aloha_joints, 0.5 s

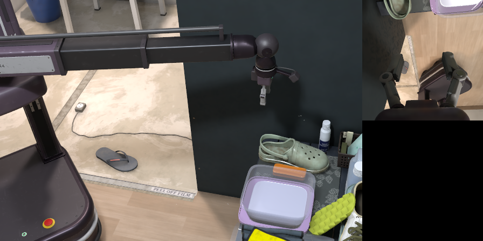R joints -59 237 232 0 -90 15, 543 811 363, 0 -1 -100, 69 -73 0, 51. Torso joints 478. Camera 1630 53 1463, -69 29 -67, 46 88 -9
[-1.025, 0.237, 0.232, -0.001, -1.577, 0.269, 0.73, 0.478]

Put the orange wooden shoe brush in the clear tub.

[-1.025, 0.237, 0.232, -0.001, -1.576, 0.270, 0.73, 0.440]
